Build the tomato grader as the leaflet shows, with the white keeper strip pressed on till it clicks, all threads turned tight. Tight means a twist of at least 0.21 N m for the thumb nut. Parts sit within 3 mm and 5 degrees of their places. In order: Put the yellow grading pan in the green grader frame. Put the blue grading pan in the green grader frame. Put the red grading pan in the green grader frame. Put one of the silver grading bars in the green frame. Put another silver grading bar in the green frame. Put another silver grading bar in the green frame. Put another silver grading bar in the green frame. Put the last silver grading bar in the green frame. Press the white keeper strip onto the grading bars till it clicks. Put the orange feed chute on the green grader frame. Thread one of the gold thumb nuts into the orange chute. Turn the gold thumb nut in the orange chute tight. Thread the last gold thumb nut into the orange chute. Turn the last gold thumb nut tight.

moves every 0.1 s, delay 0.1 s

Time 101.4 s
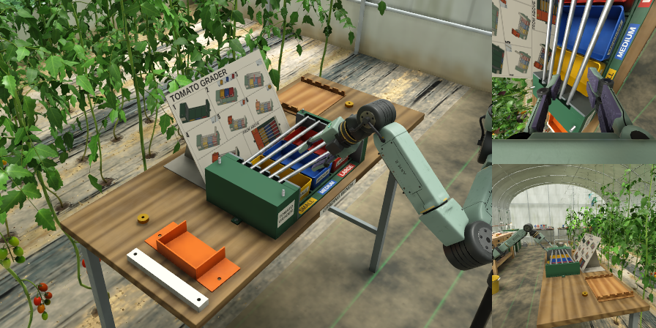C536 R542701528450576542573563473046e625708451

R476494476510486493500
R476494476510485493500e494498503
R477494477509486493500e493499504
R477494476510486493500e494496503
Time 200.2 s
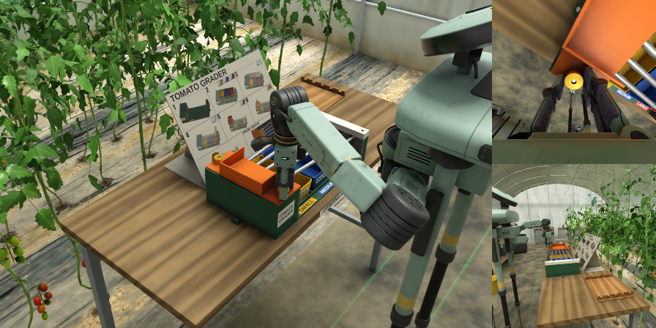C536 R523705501500600500504500600033e566660422

R500500500500444500500e500499501
R500500500500443500500e501498501
R500500500500443500500e500500500
R500500500500443500500e499501500
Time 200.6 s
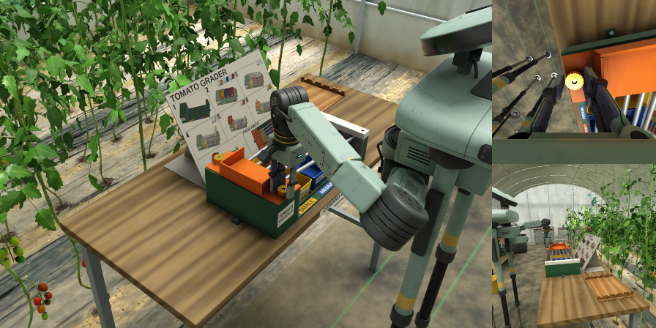C536 R523706501500600500429500570033e566661422

R500500500500448500491e502495502
R500500500500467500500
R500500500500487500500
hold
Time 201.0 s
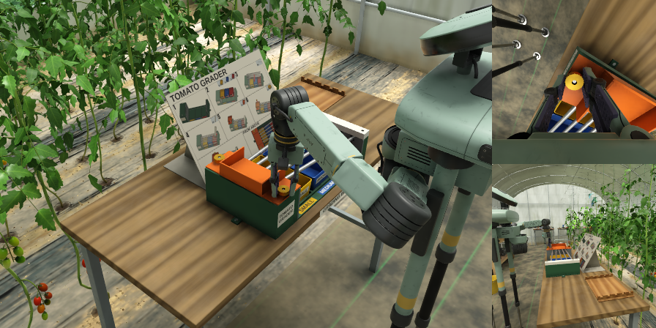C536 R523706501500600500402500518029e567659423

hold
R500500501500501499494
hold
R500500500500500500500
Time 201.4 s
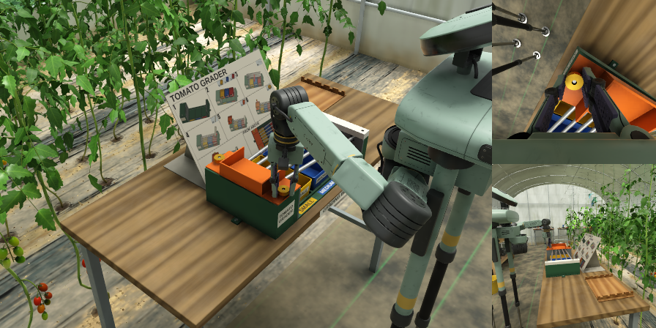C536 R523706501500600500402500517028e567659423

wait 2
R500500501500525500500
R500500501500550500500
R500500500500560500500e484523498
R500500501500561500500e494508500
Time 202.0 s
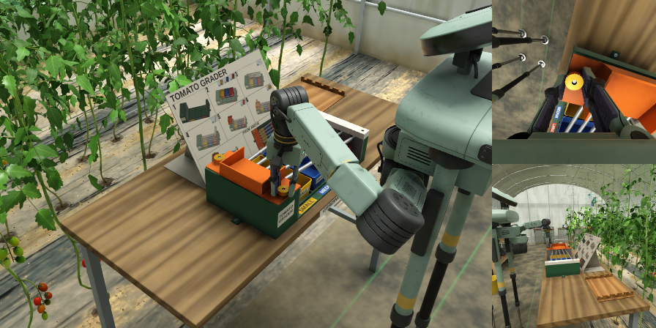C536 R523706501500600500413500550028e563664422

R500500501500562500500e500500500
R500500501500561499500e501496501
R500500501500560499500e501496501
R500500501500562500500e498502500
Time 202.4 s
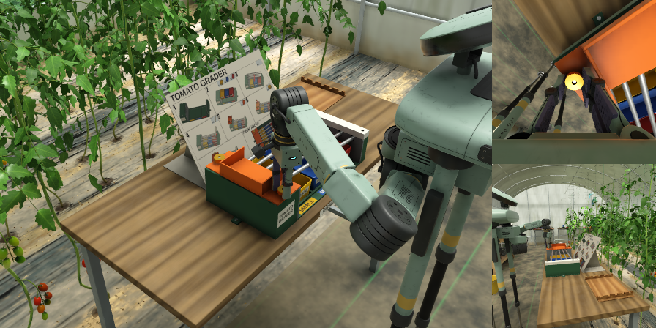C536 R523706500500600500483500599028e562666422

R500500501500562500500e498502500
R500500501500561500500e500500500
R500500501500562500500e502497500
R501500501500561500500e499502500
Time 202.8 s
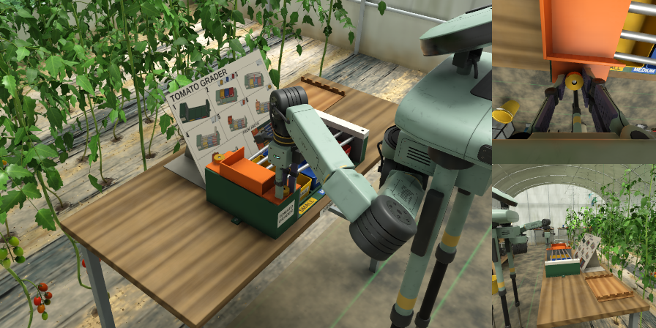C536 R523706500500600500566500575028e562666422

R501500501500562500500e498503500
R501500501500562500500e499501500
R501500501500562500500e501498500
R501500501500561500500e502497500
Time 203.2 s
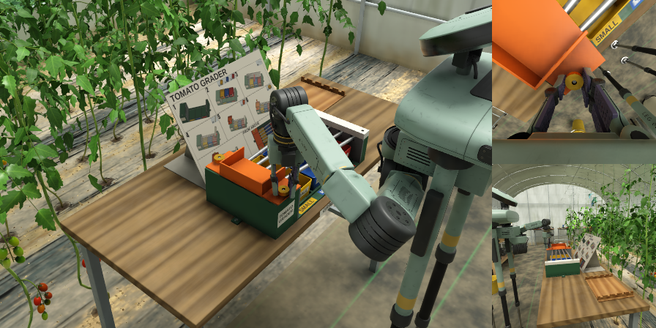C536 R523706501500600500600500495028e561667422

R501500501500562500500e500499501
R501500500500561500500e499502500
R501500500500561500500e499501501
R501500500500562500500e501499500
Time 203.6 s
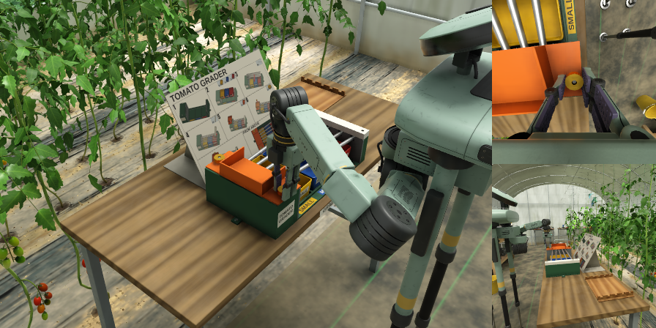C536 R523706501500600500560500420028e561667422

R501500500500561500500e501499500
R501500500500562500500e500499501
R500500500500561500500e495506501
R500500500500558500510
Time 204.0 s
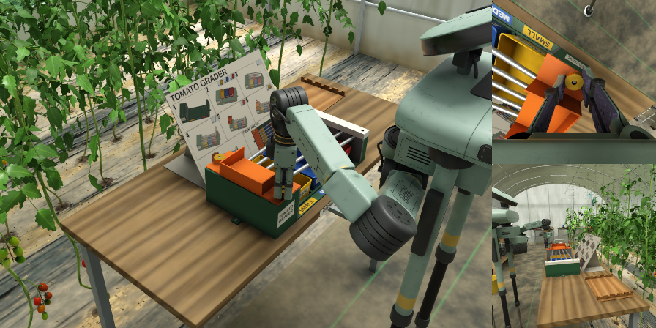C536 R523706501500600500475500403028e562667422

R501500500500536500506
R501499500500510500500e498503500
R501500499499479500500
R500500499499456500500e518471501
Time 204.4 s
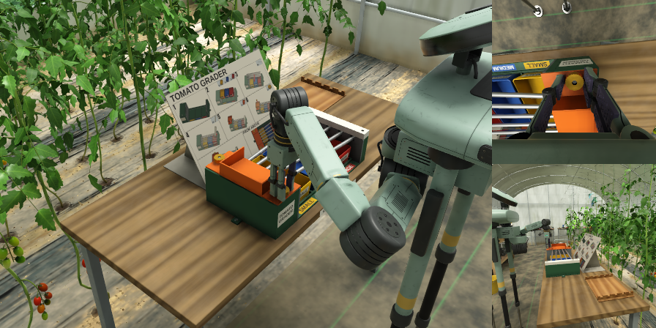C536 R523706501500600501429500430034e558672422

R500500500500445500500
R500500500501444500500e514480503
R500500500501444500500e506494501
R500500500500444500500e502498500
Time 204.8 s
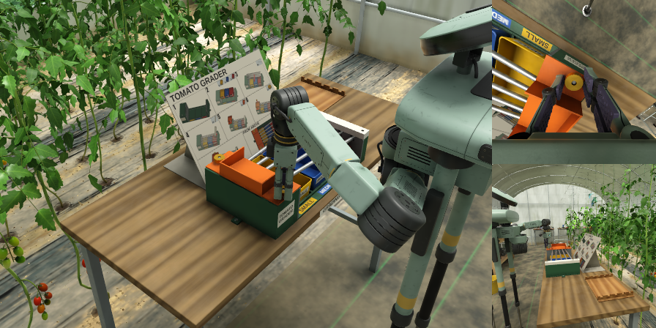C536 R523706501500600500493500400034e565661422

R500500500500443500500e501497501
R500500500500444500500e500500500
R500500500500443500500e499502500
R500500500500445500500e501499500
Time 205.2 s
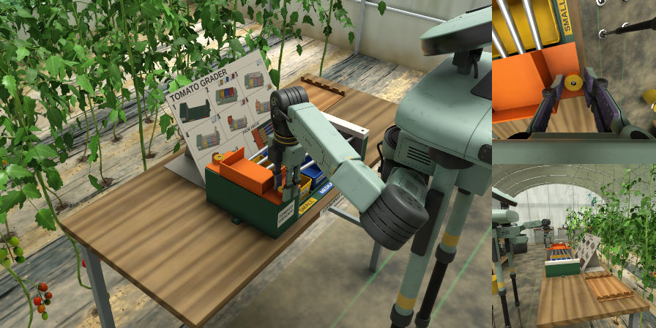C536 R523706501500600500569500427034e566660423

R500500500500443500500e502497500
R500500500500444500500e500500500
R500500500500444500500e499502500
R500500500500444500500e501499500
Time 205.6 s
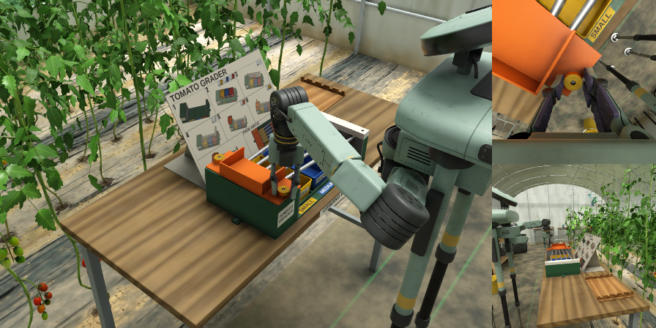C536 R523706501500600500600500501034e566660423

R500500500500444500500e500500500
R500500500500443500500e499502499
R500500500500444500500e498504499
R500500500500444500500e498503500
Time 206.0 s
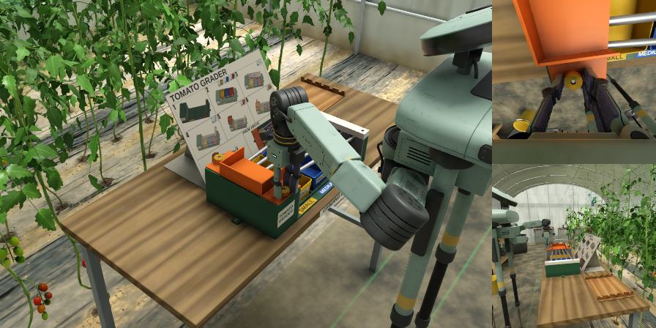C536 R523706501500600500568500574034e566660422

R500500500500445500500e501499500
R500500500500444500500e502497501
R500500500499444500500e500499500
R500500500499443500500e499500500
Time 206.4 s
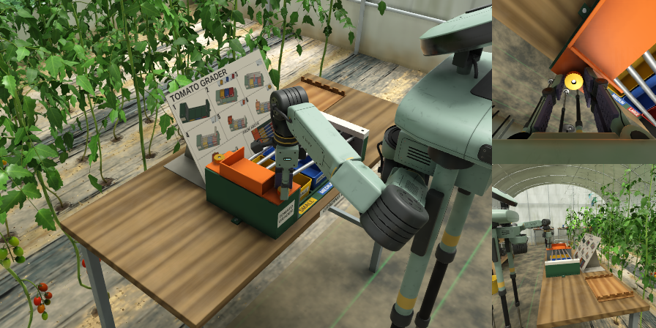C536 R523706501500600500492500600034e566660422

R500500500500443500500e501499500
R500500500500442500500e502498500
R500500500500443500500e500501499
R500500500500447500490e499501500
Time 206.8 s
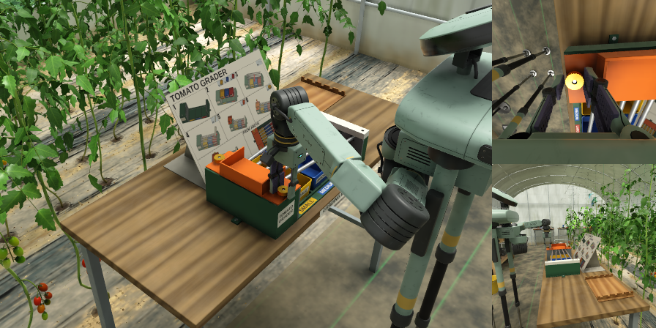C536 R523706501500600500421500562034e566660423

R500500500500466500500
R499500500500488500500
R500500500500498500500
hold
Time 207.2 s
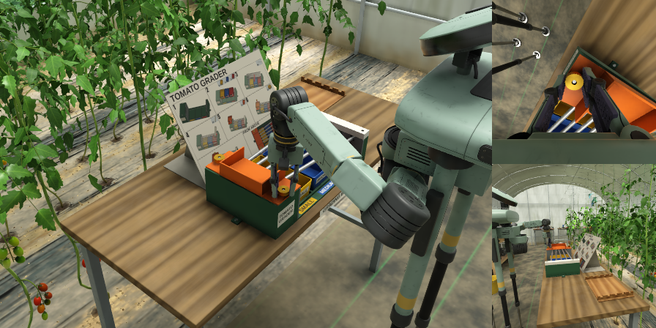C536 R523706501500600500401500516028e566659423

R500500500500500500494
hold
hold
hold
R500500500500523500500
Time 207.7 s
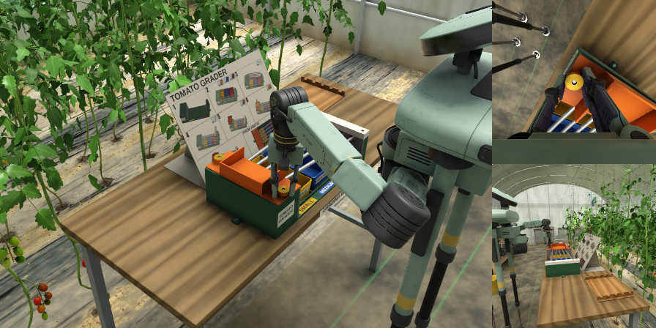C536 R523706501500600500401500515028e566659423

R500500500500546500500
R500500500500557500500e486520498
R500500500500557500500e496505500
R500500501500557500500e500498501
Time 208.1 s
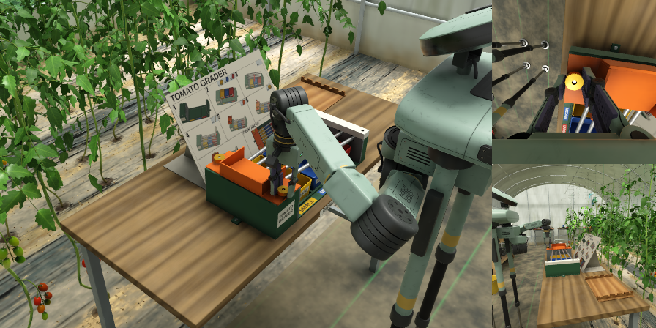C536 R523706501500600500422500563028e562666422

R500500501500556500500e499501500
R500500501500557500500e498502500
R500500501500556500500e500499500
R500500501500557500500e501497501
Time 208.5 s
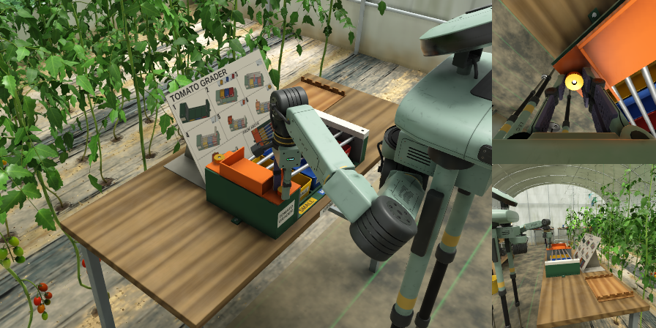C536 R523706500500600500494500600028e562667422

R500500501500558500500e499500501
R500500501500557500500e498502500
R500500501500556500500e500499500
R500500501500556500500e500498501
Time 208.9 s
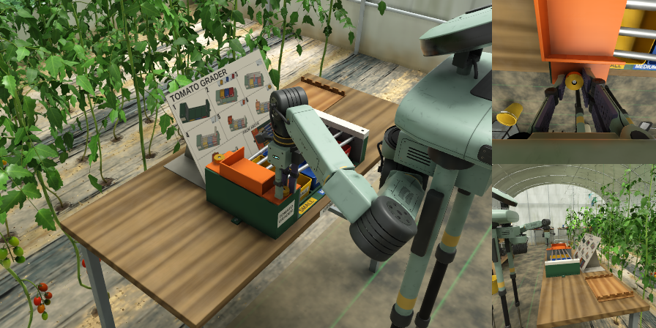C536 R523706500500600500569500572028e562667422

R501500501500557500500e499500501
R501500501500558500500e499501500
R501500501500558500500e500499500
R501500501500556500500e501498500
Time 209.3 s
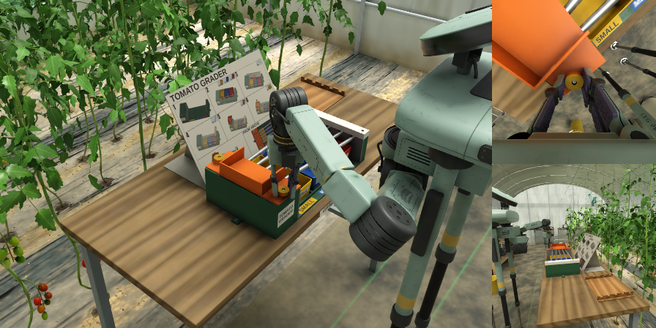C536 R523706501500600500600500498028e561667422

R501500501500557500500e500500500
R501500501500557500500e499502500
R501500500500557500500e500500500
R501500500500556500500e501499500
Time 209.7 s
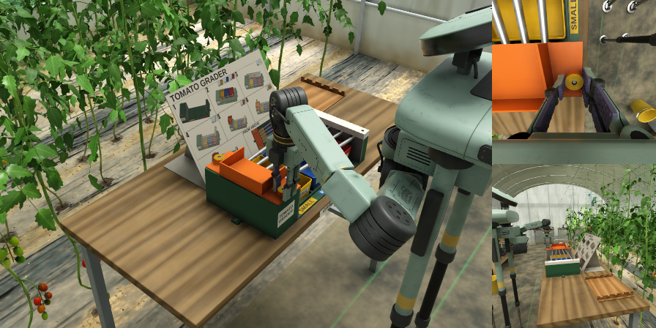C536 R523706501500600500566500425028e561667422

R501500500500557500500e500500500
R501500500500556500500e499502500
R501500500500558500500e501499500
R500500500500558500500e494509500
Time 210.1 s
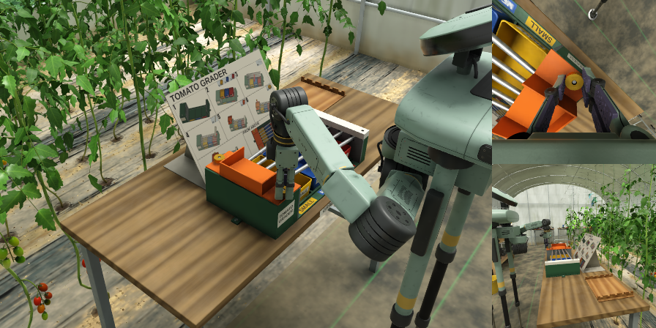C536 R523706501500600500491500400028e561667422

R500500500500479500500e499501500
R500500500
hold
hold
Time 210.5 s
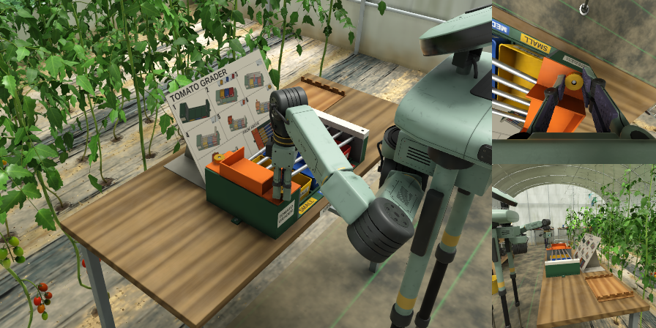C536 R523706501500600500482500402028e561667422

hold
R500500500500500500490
hold
R500500500500502500500
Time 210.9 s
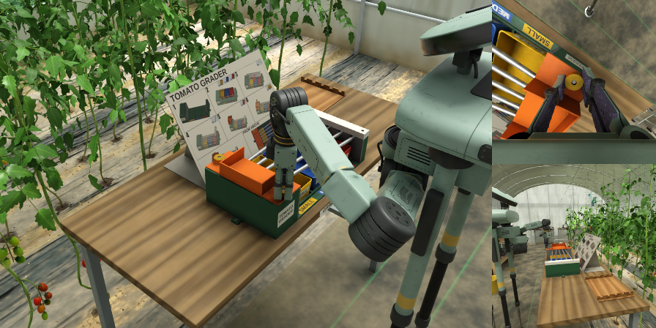C536 R523706501500600500489500401028e561667422

R500500500500506500500e503496500
R500500500500507500500
hold
hold
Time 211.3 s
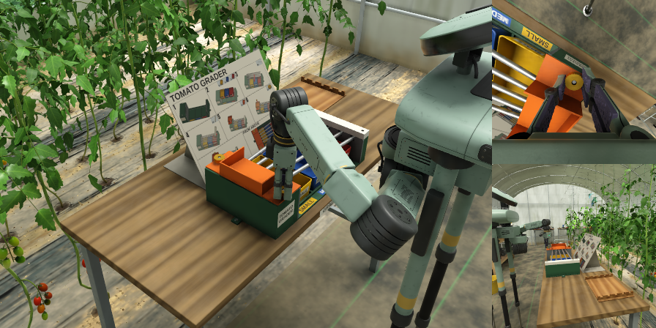C536 R523706501500600500483500401027e562666422

R500500500500507500500
R500500500500511500500
R500500500500509500500
hold
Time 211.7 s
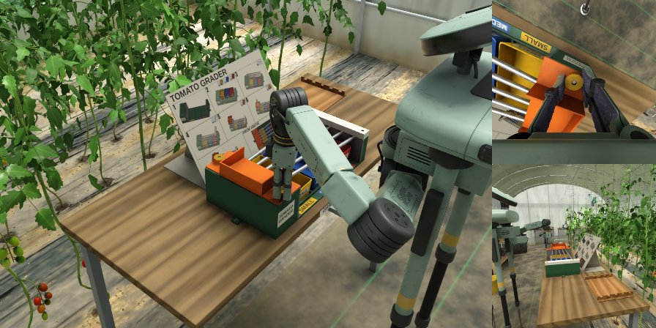C536 R523706501500600500474500403027e561668422

hold
R500500500500503500500e504494500
R500500500500505500500e506491501
R500500500500505500500e504495500
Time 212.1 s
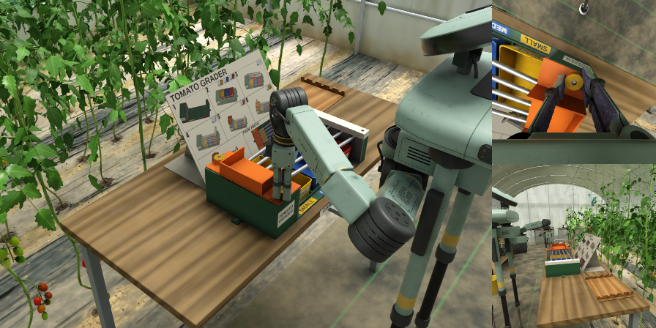C536 R523706501500600500471500404027e561667422

hold
hold
hold
R500500500500501500510
R500500500500501500506
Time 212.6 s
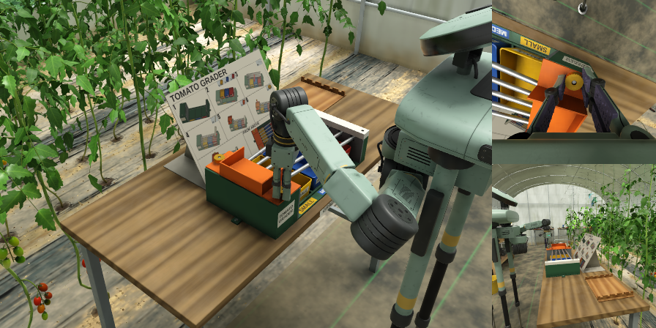C536 R523706501500600500468500405027e562666422

hold
hold
R500495500
R500486500
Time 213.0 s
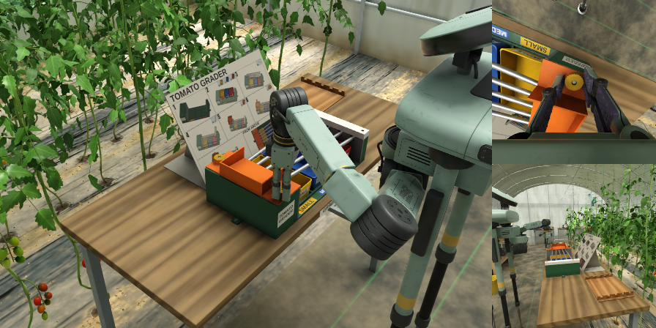C536 R523706501500600500468500405034e562666422

R500475500500500500540
R500464500500500500540
R500459500500500500540
R500461500500500500540
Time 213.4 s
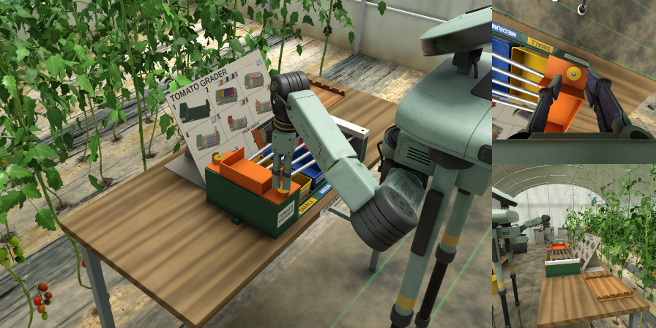C536 R523694501500600500468500405045e562662423

R500468500500500500540
R500477500500500500540e492496506
R500487500500500500533e489503504
R500495500
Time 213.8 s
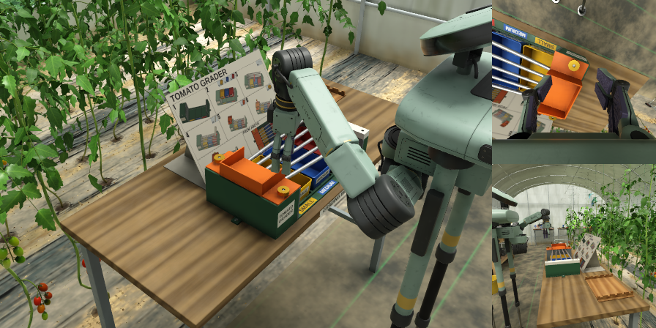C536 R523682501499600500467500405080e560658426

R500499500
hold
hold
hold
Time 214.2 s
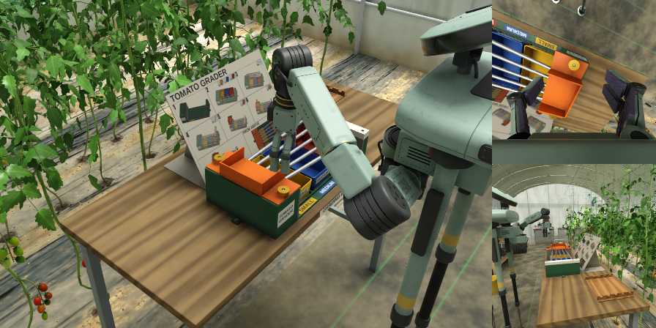C536 R523681501500600500467500405100e559658427

hold
hold
hold
hold
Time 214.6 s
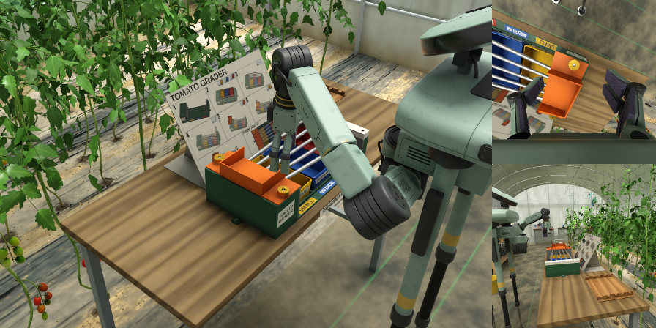C536 R523681501500600500467500405100e559658427

hold
hold
hold
hold
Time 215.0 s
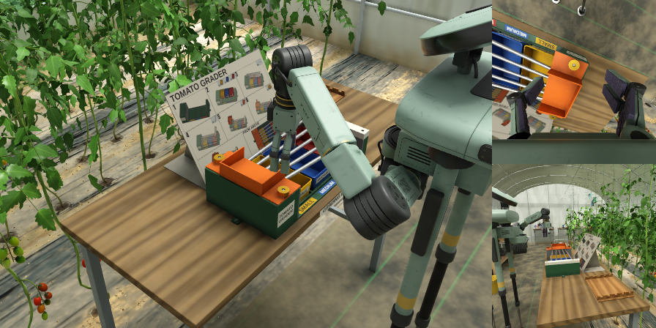C536 R523681501500600500467500405100e559658427

done
